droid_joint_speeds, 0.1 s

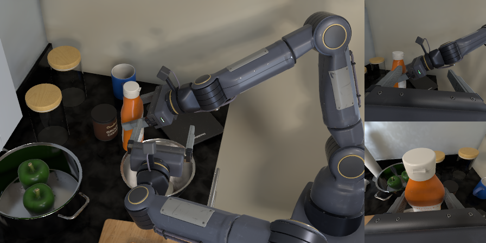R joints -2 22 18 99 87 -28 78, 632 -143 228, 87 3 -50, 4 -100 0, 80. L joints -4 30 7 87 72 66 68, 518 -35 313, 6 -100 -4, -100 -6 0, 110. Torso joints 517. Camera 337 721 1142, 13 -68 -72, -98 -21 3

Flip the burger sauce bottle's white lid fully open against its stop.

[0.05, -0.64, 0.02, 0.76, -0.07, 0.09, 0.28, 0.33, -0.19, 0.19, 0.07, -0.13, 0.06, -0.24, 0.00, 0.00, 0.000]
